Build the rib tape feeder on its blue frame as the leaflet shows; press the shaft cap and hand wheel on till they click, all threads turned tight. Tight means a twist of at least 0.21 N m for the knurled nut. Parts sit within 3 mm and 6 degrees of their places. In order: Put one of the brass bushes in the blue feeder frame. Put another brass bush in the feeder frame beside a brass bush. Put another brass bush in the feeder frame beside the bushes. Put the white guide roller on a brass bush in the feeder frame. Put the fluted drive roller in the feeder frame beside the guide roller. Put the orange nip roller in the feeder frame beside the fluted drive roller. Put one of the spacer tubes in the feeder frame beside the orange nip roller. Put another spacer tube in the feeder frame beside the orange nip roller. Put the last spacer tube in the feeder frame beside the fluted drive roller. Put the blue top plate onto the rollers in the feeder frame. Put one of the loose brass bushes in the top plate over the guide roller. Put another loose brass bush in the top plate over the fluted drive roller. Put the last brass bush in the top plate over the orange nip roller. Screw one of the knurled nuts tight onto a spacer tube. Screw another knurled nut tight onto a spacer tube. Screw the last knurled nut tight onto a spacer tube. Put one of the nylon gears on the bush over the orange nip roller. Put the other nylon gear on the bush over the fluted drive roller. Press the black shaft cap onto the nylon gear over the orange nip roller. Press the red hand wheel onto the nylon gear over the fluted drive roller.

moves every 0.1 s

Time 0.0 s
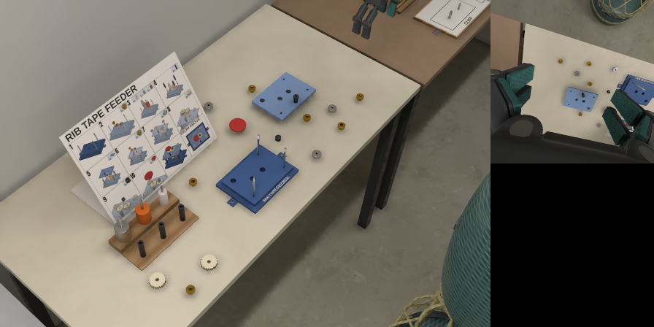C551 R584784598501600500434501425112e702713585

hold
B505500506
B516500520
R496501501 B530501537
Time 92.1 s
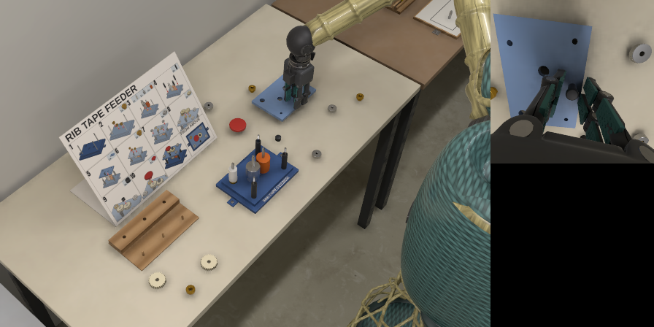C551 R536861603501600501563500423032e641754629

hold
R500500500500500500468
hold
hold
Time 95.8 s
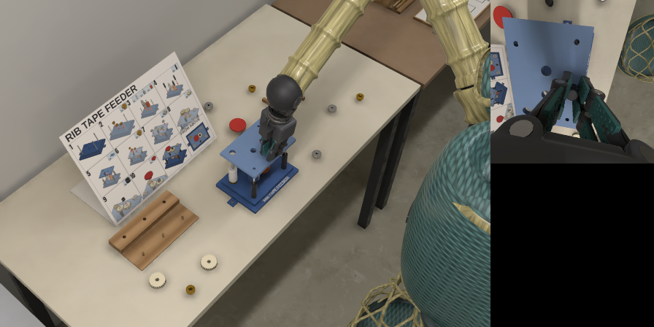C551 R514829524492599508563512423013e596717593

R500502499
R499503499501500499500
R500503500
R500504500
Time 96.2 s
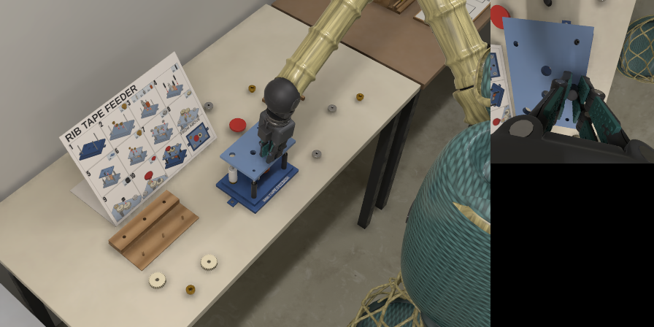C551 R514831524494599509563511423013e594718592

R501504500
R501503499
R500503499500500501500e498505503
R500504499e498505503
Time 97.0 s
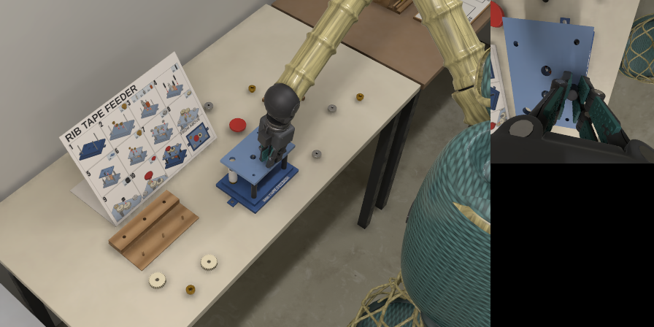C551 R514836524493599508563511423013e592721593

R501504500e498500498
R501506500e497502499
R500498500
hold
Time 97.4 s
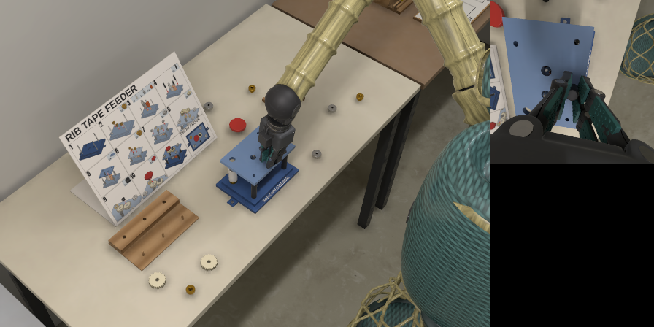C551 R514836524493599509563511423013e592720593

hold
hold
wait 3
R500499500
hold
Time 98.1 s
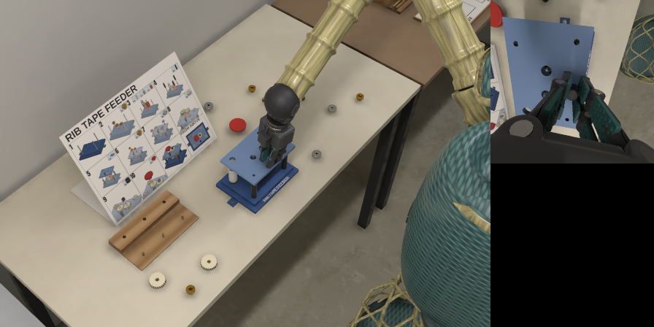C551 R514836524493599508563511423013e592720593

R500500500
R500499499
hold
R500498499
R500499499
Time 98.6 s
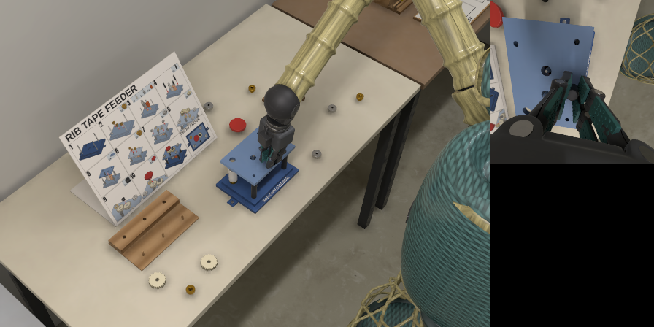C551 R514837524493599508563511423013e592720593

R500500499
hold
R500499499
R500499500
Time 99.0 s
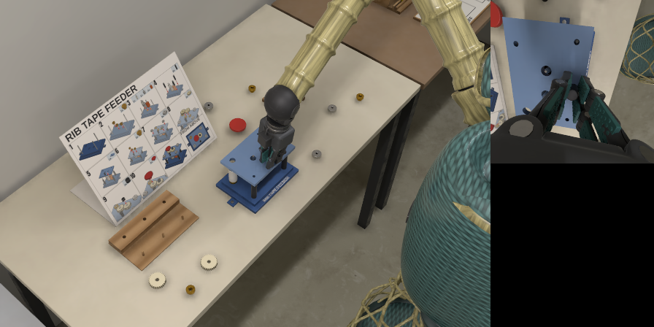C551 R514838524493599508563511423013e591721593

R500500500
hold
R500499499
R500499499
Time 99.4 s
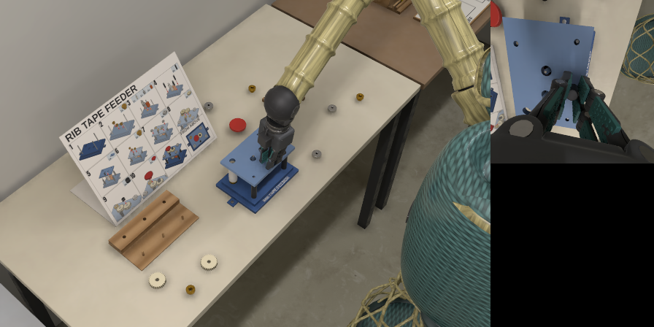C551 R514838524493599508563511423013e591721593

R500500499
hold
R500499500
R500499500
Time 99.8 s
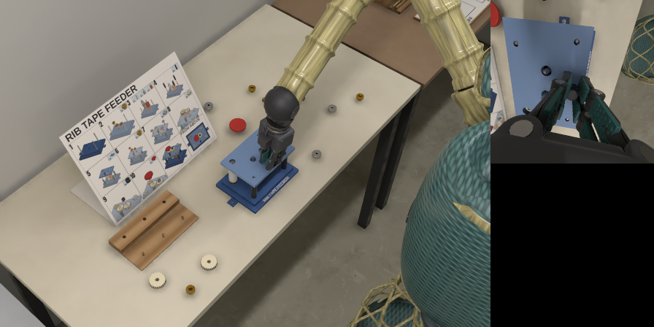C551 R514839525493599508563511423013e591721593

R500500500
hold
R500499499
R500499499
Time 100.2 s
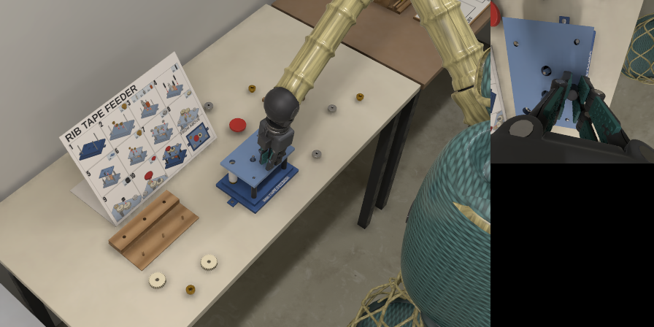C551 R514839525493599508563511423013e591721593

R500500500
hold
R500500500
hold
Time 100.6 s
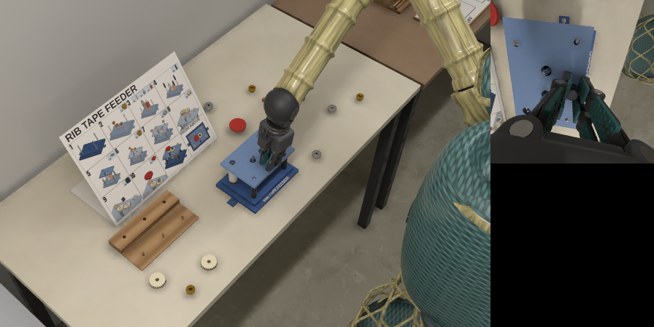C551 R514840525493599508563511423013e590721593

hold
R499500500
hold
R499499500
R500499500
hold
hold
R500500500
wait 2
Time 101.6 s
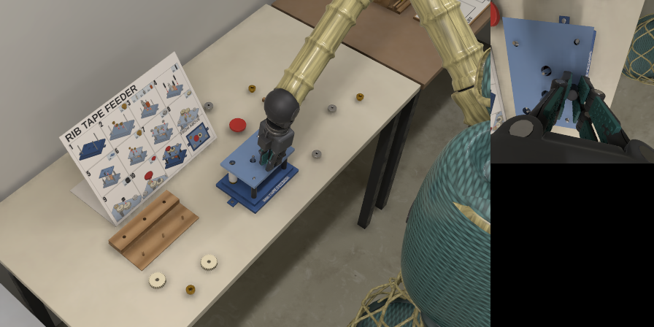C551 R514840525493599509563511423013e590721593

hold
R499500499
R499500500
R500499501
hold
R501499500
R501499500
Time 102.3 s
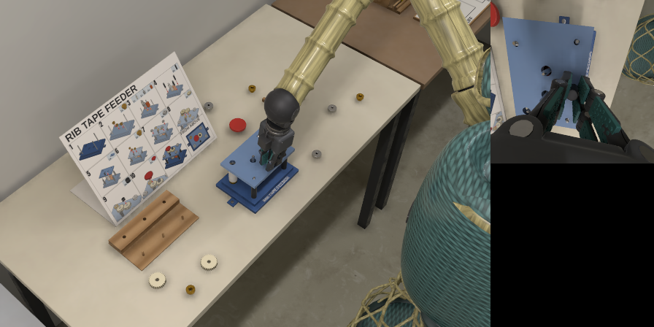C551 R514840525493599509563511423013e590721593

hold
R500499498
hold
R500499499
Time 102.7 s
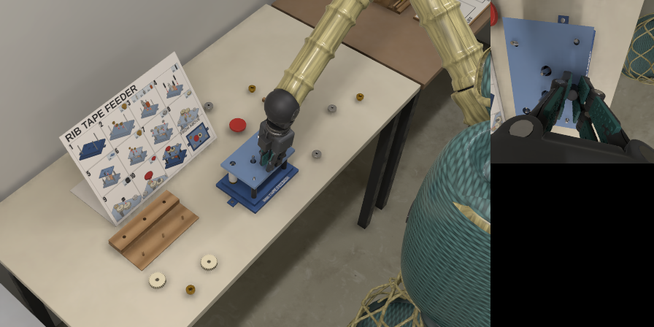C551 R514841524493599508563511423013e590721593

hold
R500500500
hold
R500499500
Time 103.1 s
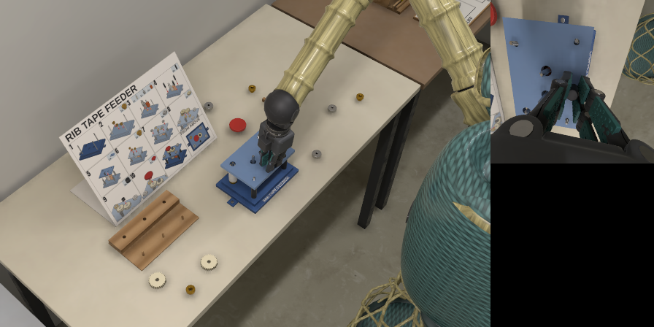C551 R514841525493599508563511423013e590721593

R500499500
R500500500
R500500499
R500499499
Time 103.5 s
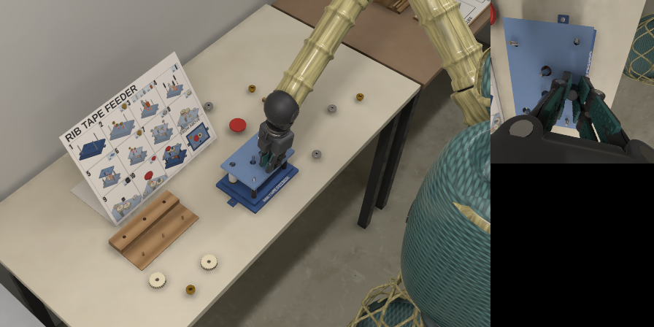C551 R514842525493599508563511423013e589722593

R500499500
R500500500
hold
R500499499
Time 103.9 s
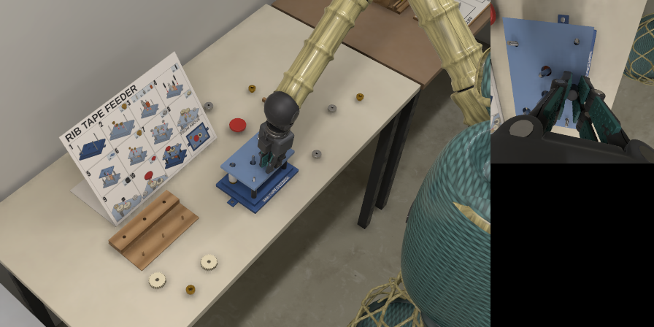C551 R514843525493599509563511423013e589722592

R500499500501500500500
R500500500
hold
R500501500
R500500500501500501500
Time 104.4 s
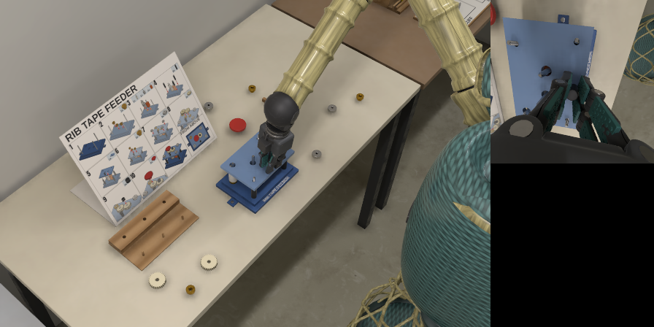C551 R514843525493599509563511423013e589722592

hold
hold
hold
R500498500
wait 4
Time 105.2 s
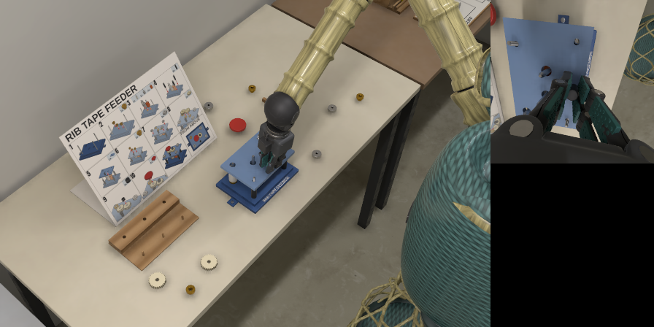C551 R514843525493599509563511423013e589721592

R500498499501500501527
R500499500500500500500
R500499500
R500498500
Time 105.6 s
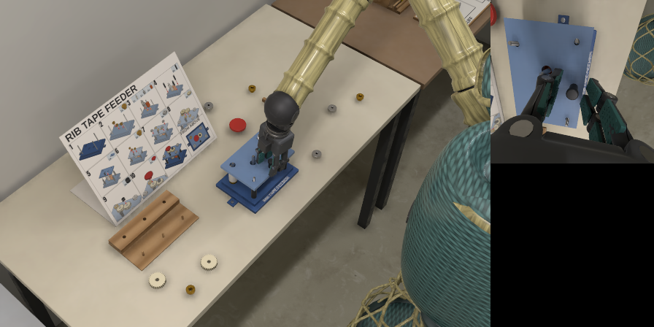C551 R514842525493599509563511423040e589721592

R500492499
R500485498
R496479493
R490478485e496494492
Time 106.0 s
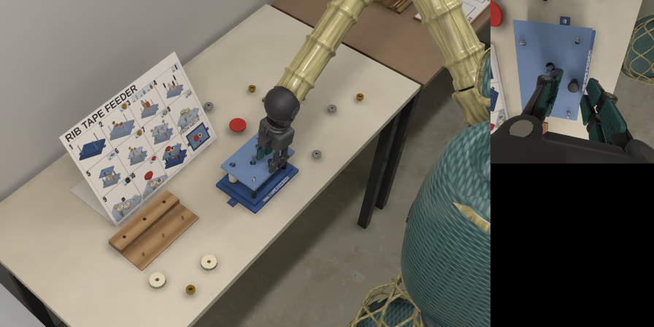C551 R513837524493599509563511423041e591718591

R481488471499500499500e479499483
R475500460e465502473
R472507455499500499500e459505467
R472508455499500499500e460507467
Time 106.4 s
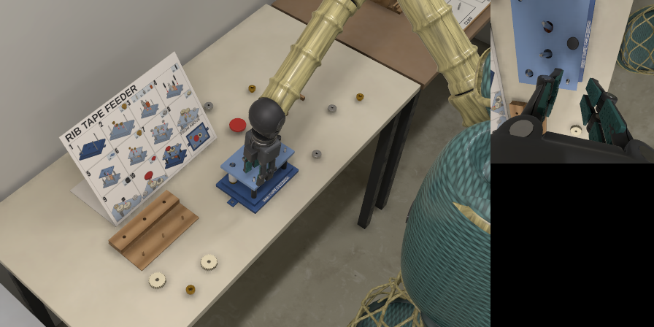C551 R503835508494600508563510423041e578719580

R473508456498500499500e461509468
R473509456498500499500e463511467
R472510456e465513467
R472511455499500500500e466515466
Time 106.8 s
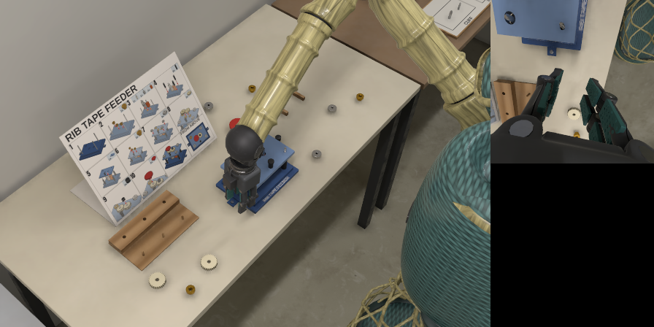C551 R491839489497600507563507423041e562724565

R473511456498500500500e468515466
R473512457498500499500e469517466
R473512457e471518465
R473513456499500500500e472520464
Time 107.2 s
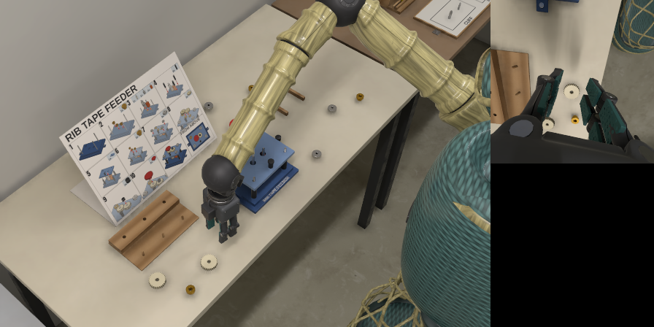C551 R480844470499600505563505423041e548731550

R473513457498500500500e474522464
R473514458e476523464
R473515458499500500500e477525464
R475516461499500500500
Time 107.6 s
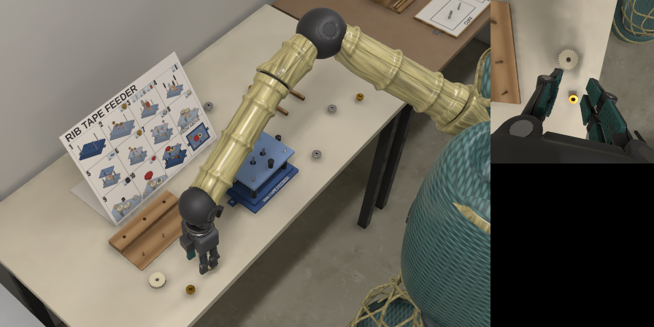C551 R468850451500600503563503422041e537741533

R481518469499500500500
R487518479499500500500
R493514490
R497510498499500501500
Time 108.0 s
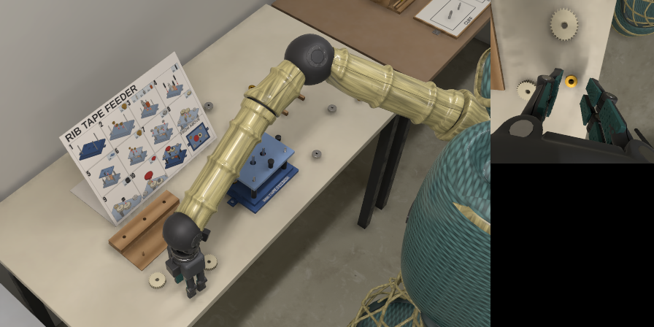C551 R462857441501600502563501422041e531749523

R500506501
hold
hold
hold
hold
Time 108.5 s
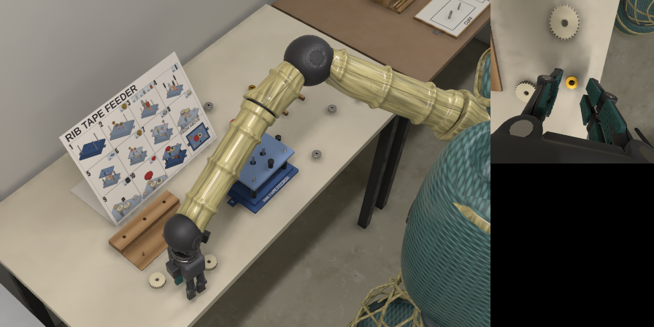C551 R462859441500600502563501422041e531750523

hold
R501499501
hold
hold
hold
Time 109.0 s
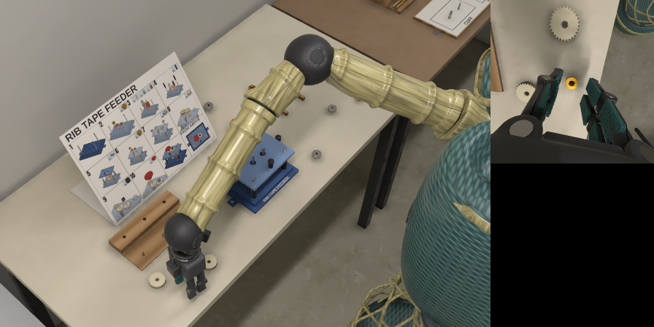C551 R462858441500600502563501422041e531750524

R500506500e498506502
R500511501
R500512501
R500511500
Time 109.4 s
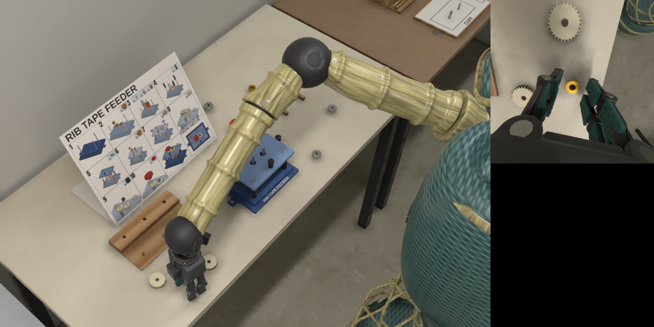C551 R462863442501600502563501422041e531752524

R500508499
R500505500
R500502500
hold
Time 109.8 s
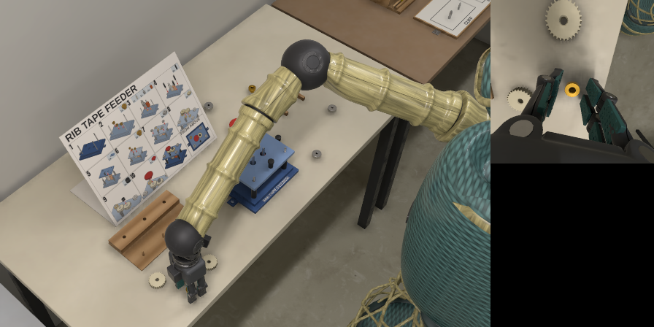C551 R462865441501600502563501422041e530753523

hold
hold
R500500500500500500470
hold
hold
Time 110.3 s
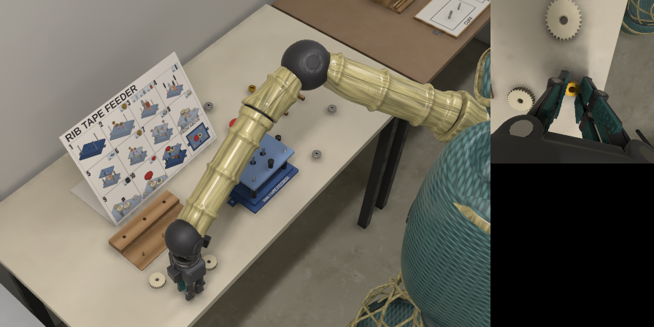C551 R462865441500600502563501422020e530753523

hold
R500498501
R501492503
R502486507
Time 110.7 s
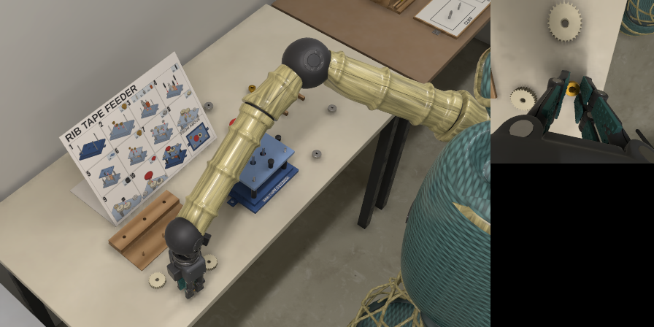C551 R462863442500600502563501422020e530752524

R506482517e508488519
R509480529e512485530
R512479539e516482536
R514479544e519481539
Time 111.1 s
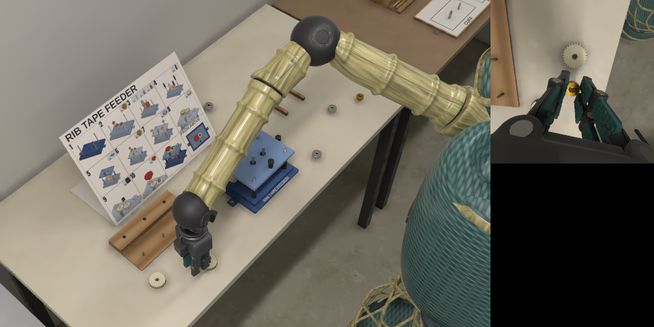C551 R466854456500600501563501422020e535745535

R514479546500500499500e520482539
R514480546e522483539
R514482546e523485537
R515483547e525486537
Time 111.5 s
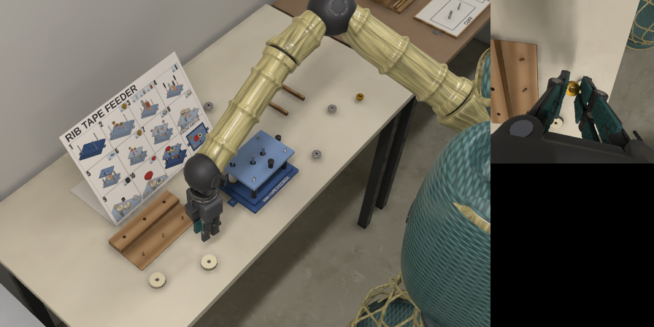C551 R471846473500600501563501422020e545738553

R515483547e526488537
R515482547e527489536
R515483548e528490535
R514484547e528492534
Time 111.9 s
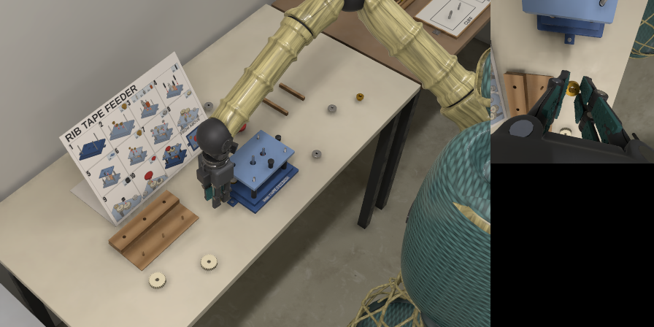C551 R478839494500600501563501422020e557733569

R514485547e529493533
R515487547e530494532
R515488548e531496531
R514490545e529498528
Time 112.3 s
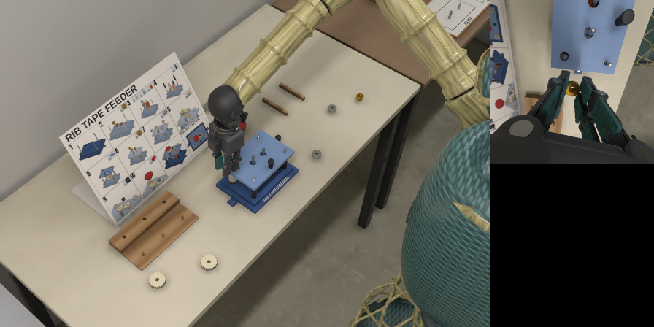C551 R485832517500600501563500422020e571730584

R511497536e522501522
R507505524e512503514
R503509511e503504506
R501509503
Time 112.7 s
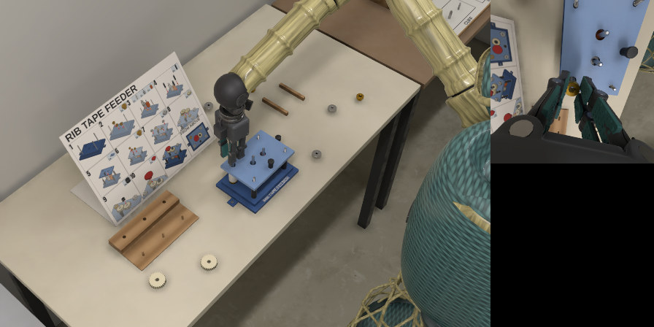C551 R488835526501600501563500422020e577731591

R500506500
R500502499
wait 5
R500500499
hold
hold
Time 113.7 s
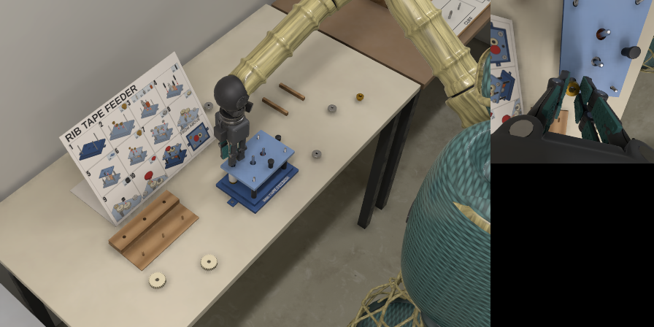C551 R488836526501600501563500422020e576732591

hold
R500501500
R499503500
R499505499
R499505499
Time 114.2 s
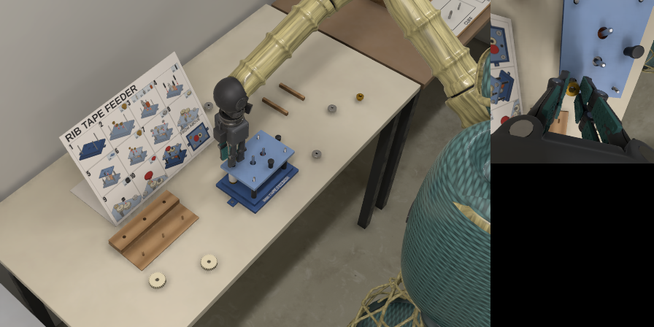C551 R487837526501600501563500422020e576732590

R500505500
R501505500
R501505500
R500505500
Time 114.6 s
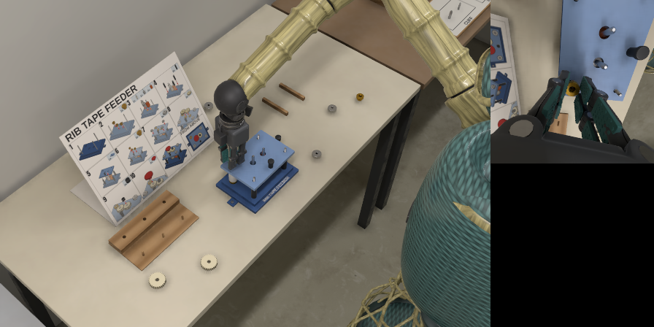C551 R488839526501600501563500422020e575733590

R499505500
R499505499
R500505499
R500505500e499505502
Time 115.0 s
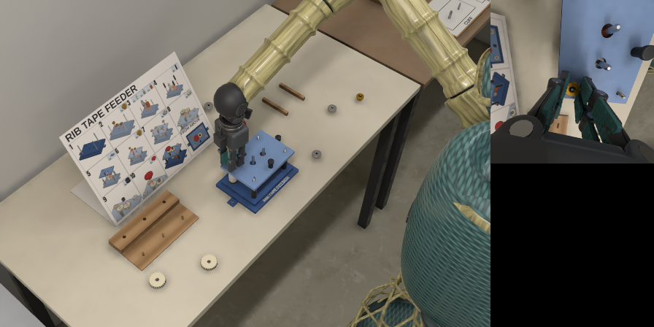C551 R487842526501600501563500422020e574734590

R500505500
hold
hold
R500500500500500500512
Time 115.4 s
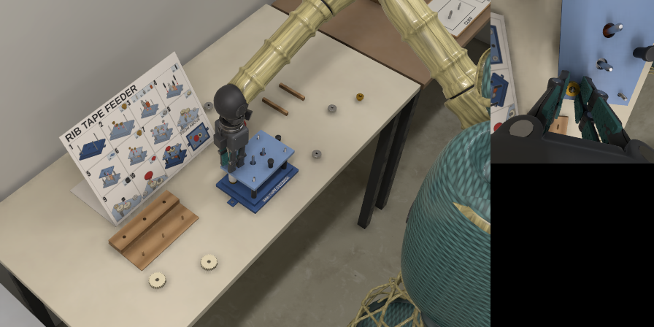C551 R487843526501600501563500422020e574735591

R500499500
hold
R500497499
R501491500
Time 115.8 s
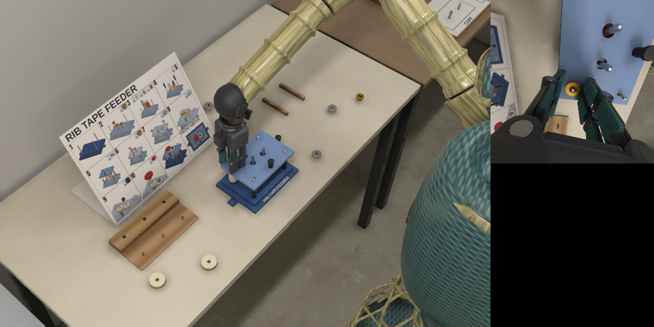C551 R487842526501600501563500422032e574735591

R501486504
R503488519500499500500
R505494535e520504520
R507501547e524509526
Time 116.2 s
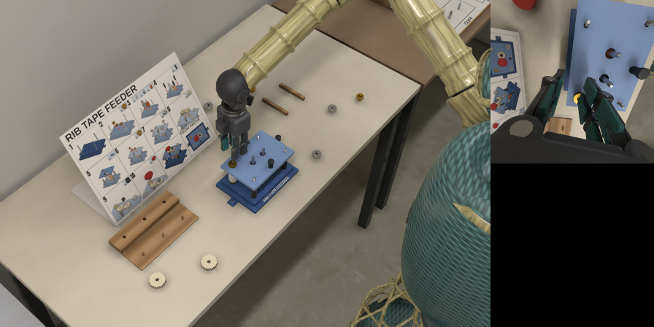C551 R488838534501600501564500423032e580734595

R508505552e526510526
R509506553501499500500e526511525
R509506552e525511523
R508507553e525511521
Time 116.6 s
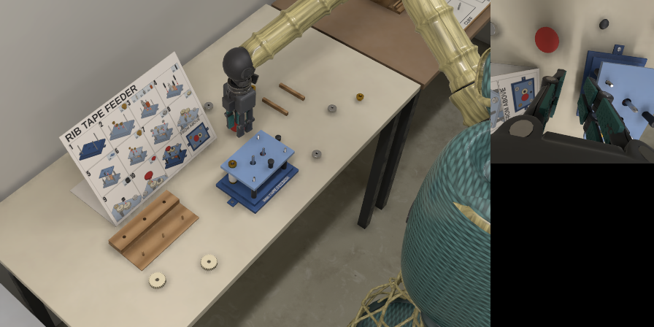C551 R492840557501600501565500424032e591739606

R508508553e524512520
R508508553501499500500e524512519
R508509552e522512517
R508510553e521513516
